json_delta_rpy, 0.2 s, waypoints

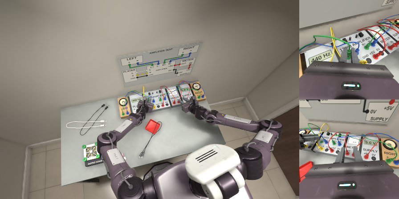R 573 -208 968, 81 22 -55, 26 -97 0, 27. L 667 16 895, 70 -45 -55, -54 -84 0, 11. Base. Camera 96 163 2067, 44 -12 -89, -25 -97 0

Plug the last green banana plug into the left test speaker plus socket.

{"right": {"position": {"x": 0.1, "y": 0.2, "z": 0.0}, "rotation": {"roll": -0.1, "pitch": 0.0, "yaw": 0.0}}, "left": {"position": {"x": 0.1, "y": 0.2, "z": -5.7}, "rotation": {"roll": 0.0, "pitch": -0.1, "yaw": 0.0}, "grip": 0.00}}
